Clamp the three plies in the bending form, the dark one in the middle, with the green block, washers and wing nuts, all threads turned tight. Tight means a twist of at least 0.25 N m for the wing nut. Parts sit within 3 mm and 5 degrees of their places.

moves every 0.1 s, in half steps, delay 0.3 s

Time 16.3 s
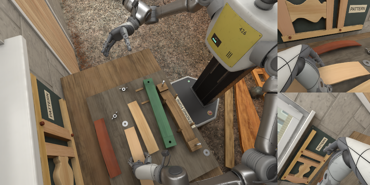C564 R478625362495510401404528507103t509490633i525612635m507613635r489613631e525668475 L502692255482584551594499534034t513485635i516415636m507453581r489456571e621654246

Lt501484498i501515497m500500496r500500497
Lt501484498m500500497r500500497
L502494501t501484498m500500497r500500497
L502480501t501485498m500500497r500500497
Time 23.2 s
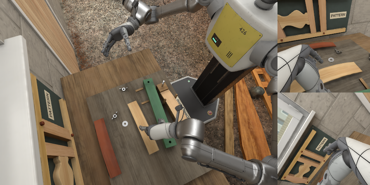C564 R478625362495510401404528507103t509490633i525612635m507613635r489613631e525668475 L514677291481586547592499539058t510500634i516398635m507453580r489457571e627642241

L405504461496498502500
L405508461
L407510462496498502500
L410512462
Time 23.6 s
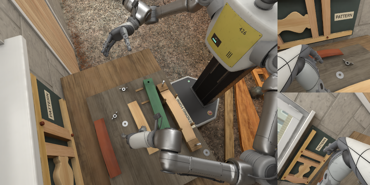C564 R478625362495510401404528507103t509490633i525612635m507613635r489613631e525668475 L493677282482587546592499539058t510500634i516398635m507453580r489457571e610644246

L415512464496498502500
L433510471
L454506480496498502500
L475504490
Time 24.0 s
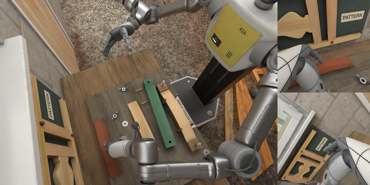C564 R478625362495510401404528507103t509490633i525612635m507613635r489613631e525668475 L472680273482588545592499539058t510500634i516398635m507453580r489457571e592643255

L492502494
hold
hold
hold
